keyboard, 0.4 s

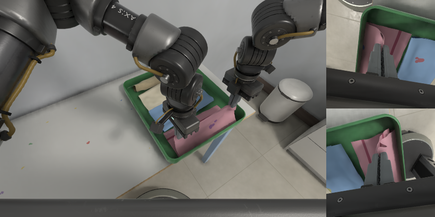R 254 461 346, 5 100 -8, 52 -9 -85, 2. L 50 461 222, 5 100 -8, -52 9 85, 2. Base. Head 0 55. Camera 566, 0 82 57, 100 0 0

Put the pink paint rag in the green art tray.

R> a13 f18 w21 k3 l2 L> a12 f18 w22 k3 l2
